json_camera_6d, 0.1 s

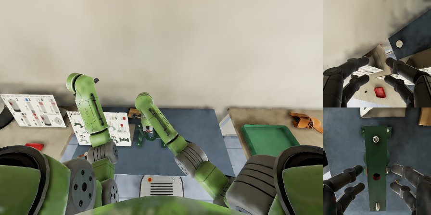R -80 119 701, 0 57 82, 2 -82 57, 48, tips 18 -32 146, 18 32 146, -18 32 147, -18 -32 147. L -463 -84 648, -55 4 84, 60 72 36, 28, tips 18 22 147, 18 -22 147, -18 -22 147, -18 22 147. Base. Head 0 54. Camera 889, 0 -58 -81
{"right": {"position": [-0.080, 0.119, 0.701], "rotation": [-1.000, -0.016, 0.006, 0.017, -0.819, 0.573], "gripper": 0.048, "thumb": [0.018, -0.032, 0.146], "index": [0.018, 0.032, 0.146], "middle": [-0.018, 0.032, 0.147], "ring": [-0.018, -0.032, 0.147]}, "left": {"position": [-0.463, -0.084, 0.648], "rotation": [0.587, -0.694, 0.417, 0.597, 0.719, 0.355], "gripper": 0.028, "thumb": [0.018, 0.022, 0.147], "index": [0.018, -0.022, 0.147], "middle": [-0.018, -0.022, 0.147], "ring": [-0.018, 0.022, 0.147]}, "base": [0.000, 0.000, 0.000], "head": [-0.001, 0.950]}

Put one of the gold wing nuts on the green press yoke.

{"right": {"position": [-0.080, 0.099, 0.696], "rotation": [-1.000, -0.012, -0.018, 0.000, -0.841, 0.542], "gripper": 0.047, "thumb": [0.018, -0.031, 0.146], "index": [0.018, 0.031, 0.147], "middle": [-0.018, 0.031, 0.147], "ring": [-0.018, -0.030, 0.147]}, "left": {"position": [-0.463, -0.084, 0.648], "rotation": [0.587, -0.694, 0.417, 0.597, 0.719, 0.356], "gripper": 0.027, "thumb": [0.018, 0.022, 0.147], "index": [0.018, -0.022, 0.147], "middle": [-0.018, -0.022, 0.147], "ring": [-0.018, 0.022, 0.147]}, "base": [0.000, 0.000, 0.000], "head": [-0.001, 0.950]}
